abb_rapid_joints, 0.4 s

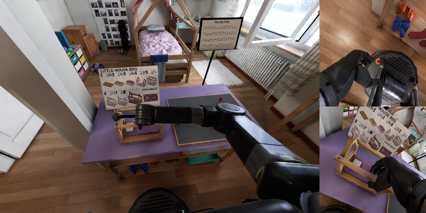R joints 66 16 -83 106 31 -87 87, 443 45 927, -1 12 -99, 100 2 0, 29, tips 12 25 124, 21 68 126, 4 69 125, -13 69 121, -28 71 109. L joints -33 19 -3 71 57 -31 35, 68 259 510, -6 -76 -65, -42 -57 71, 60, tips 15 -9 124, 21 -84 126, 4 -84 125, -12 -85 122, -28 -87 109. Torso joints 345. Base. Head -8 46. Camera 74 -10 1438, 68 -10 -73, -14 -99 0
T_ROB_R: MoveAbsJ [65.7,16.4,-82.5,105.8,30.8,-86.6,86.7], vmax, fine, tool0;
T_ROB_R: g_MoveTo 28.8;
T_ROB_R: Set_thumb [11.6,24.8,124.1];
T_ROB_R: Set_index [20.6,68.0,125.9];
T_ROB_R: Set_middle [4.3,69.2,125.4];
T_ROB_R: Set_ring [-12.8,69.3,121.5];
T_ROB_R: Set_little [-27.8,71.3,109.3];
T_ROB_L: MoveAbsJ [-33.4,18.7,-2.8,71.1,56.5,-31.1,35.4], vmax, fine, tool0;
T_ROB_L: g_MoveTo 60.1;
T_ROB_L: Set_thumb [14.8,-9.2,124.2];
T_ROB_L: Set_index [21.0,-84.5,125.7];
T_ROB_L: Set_middle [4.1,-84.2,125.4];
T_ROB_L: Set_ring [-12.4,-84.9,121.6];
T_ROB_L: Set_little [-27.9,-86.9,109.0];
Set_torso [345.4];
Set_base [0.0,0.0,0.0];
Set_head [-8.0,46.0];

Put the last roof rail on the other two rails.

T_ROB_R: MoveAbsJ [68.0,16.0,-80.0,107.3,33.7,-89.7,85.8], vmax, fine, tool0;
T_ROB_R: g_MoveTo 28.2;
T_ROB_R: Set_thumb [11.4,24.8,124.2];
T_ROB_R: Set_index [20.6,68.0,125.8];
T_ROB_R: Set_middle [4.3,69.0,125.3];
T_ROB_R: Set_ring [-12.5,69.7,121.0];
T_ROB_R: Set_little [-27.7,70.7,109.3];
T_ROB_L: g_MoveTo 60.4;
T_ROB_L: Set_thumb [14.8,-8.9,124.2];
T_ROB_L: Set_index [21.0,-84.3,125.6];
T_ROB_L: Set_middle [4.1,-84.0,125.4];
T_ROB_L: Set_ring [-12.5,-84.7,121.6];
Set_base [-0.1,-0.1,0.0];
